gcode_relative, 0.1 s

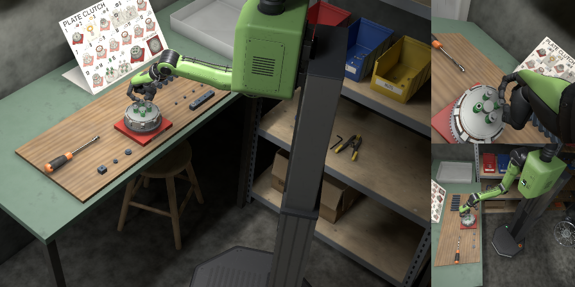R 488 -249 966, 0 0 -100, 96 -28 0, 0, tips 8 36 107, 27 55 108, 7 44 70, -10 42 62. Base. Camera -66 1304 2317, 13 -71 -69, -98 -21 4

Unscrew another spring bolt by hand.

G91 G1 X0.0 Y0.0 Z0.0 A0.0 B0.0 C0.0 S3.3
M100 (thumb) 3.5 -1.1 0.1
M100 (index) -3.3 1.2 0.1
